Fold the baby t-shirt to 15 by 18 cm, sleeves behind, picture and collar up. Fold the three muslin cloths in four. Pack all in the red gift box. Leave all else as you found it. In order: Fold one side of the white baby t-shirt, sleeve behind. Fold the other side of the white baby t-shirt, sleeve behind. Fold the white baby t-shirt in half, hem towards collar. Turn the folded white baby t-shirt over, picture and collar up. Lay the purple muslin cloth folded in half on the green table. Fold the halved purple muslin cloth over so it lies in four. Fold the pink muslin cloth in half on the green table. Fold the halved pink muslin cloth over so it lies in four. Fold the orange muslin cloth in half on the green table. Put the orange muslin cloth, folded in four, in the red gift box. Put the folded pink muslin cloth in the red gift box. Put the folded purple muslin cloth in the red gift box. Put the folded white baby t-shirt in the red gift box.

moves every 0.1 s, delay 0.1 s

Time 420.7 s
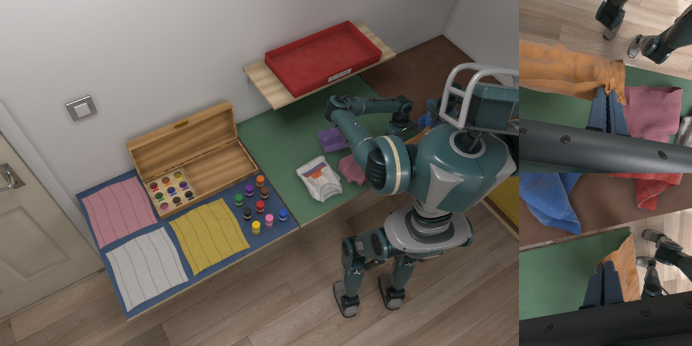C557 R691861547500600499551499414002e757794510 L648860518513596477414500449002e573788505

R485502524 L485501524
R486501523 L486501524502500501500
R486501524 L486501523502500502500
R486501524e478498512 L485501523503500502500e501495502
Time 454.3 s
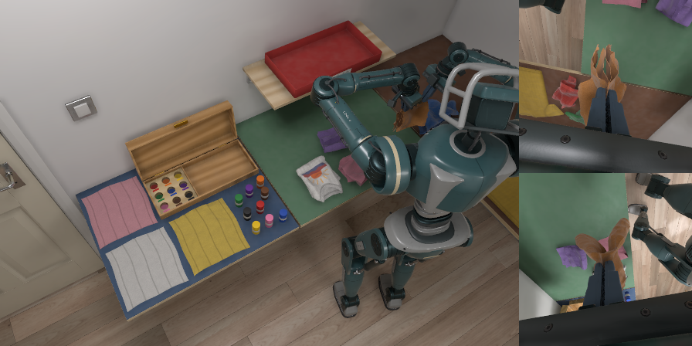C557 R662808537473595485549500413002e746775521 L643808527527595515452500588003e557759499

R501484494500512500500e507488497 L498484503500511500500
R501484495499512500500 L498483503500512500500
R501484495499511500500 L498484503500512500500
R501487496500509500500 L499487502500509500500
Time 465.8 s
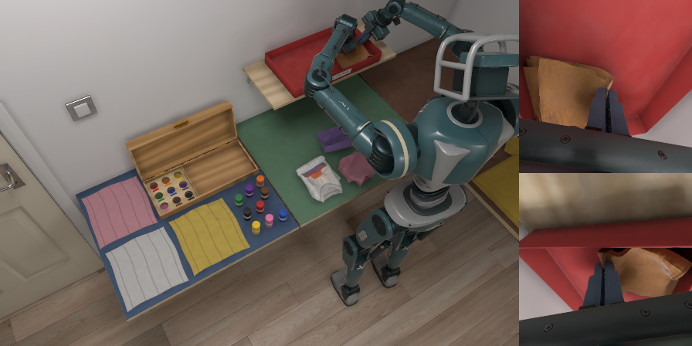C557 R604797604458590510549532419002e692761560 L586797593511590542452468582003e550753501

R496505511 L496506511
R496505511501500501500 L496505511501500501500
R496504512 L496504511
R496503513 L496504512
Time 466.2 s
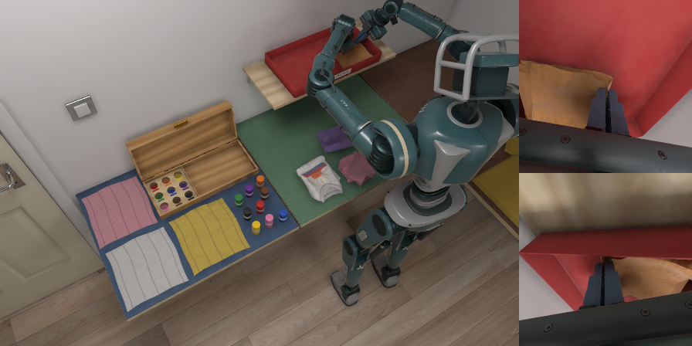C557 R603799608457589512548534419002e688762559 L584799597510590543452466581003e553755503

R495503513 L496503512
R494503512 L496502512
R494502512 L495502512
R495501512 L495502512
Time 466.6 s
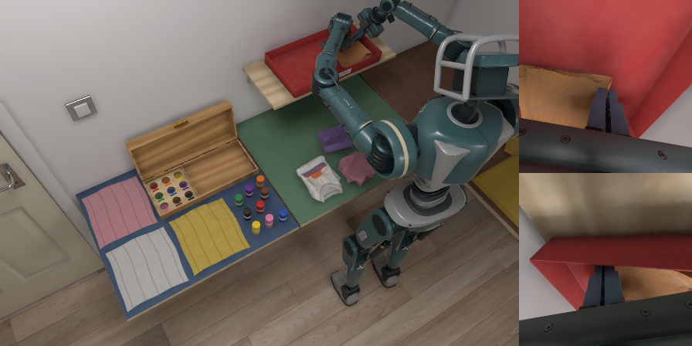C557 R601801613457589511548534419002e681761557 L582801602510590543452466581003e557756506

R496501510 L495501509
R497501507 L497501506
hold
hold
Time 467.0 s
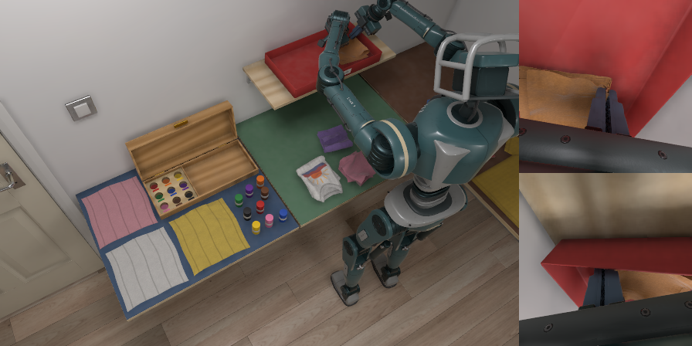C557 R599801617456589511548534419002e673759554 L581801606510590543452466581003e562757509

R500500501
R500500501
hold
R500500500500500500518 L500500501500500500517
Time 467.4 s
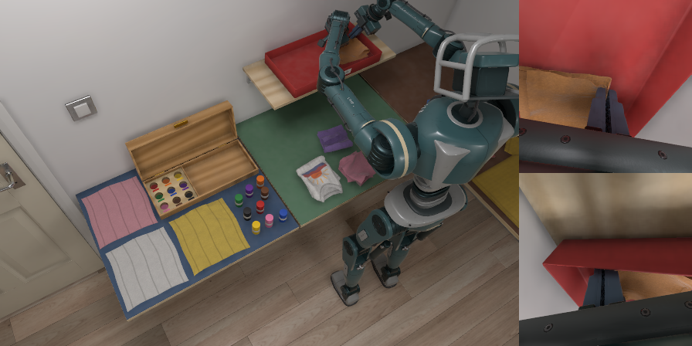C557 R599801618457589512548534419002e672759554 L581801606510590543452466581003e562757509

hold
hold
hold
hold
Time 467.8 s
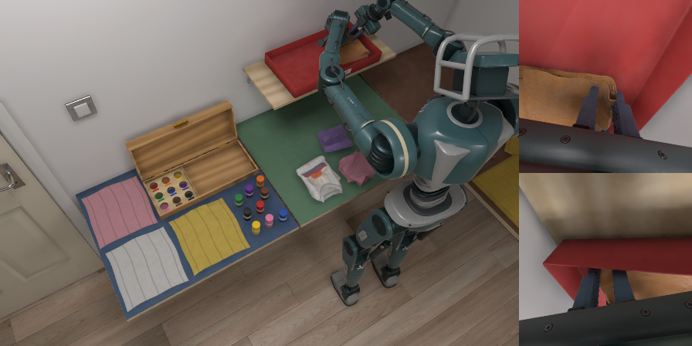C557 R599801618457589512548534419020e672759554 L581801607510590543452466581020e562757509

hold
R498500503502500501500 L498500503502500501500
R496499507504500502500 L495499507504500502500
R493497510506500503500 L493497510506500503500
R492494511506500504500 L493495511506500504500
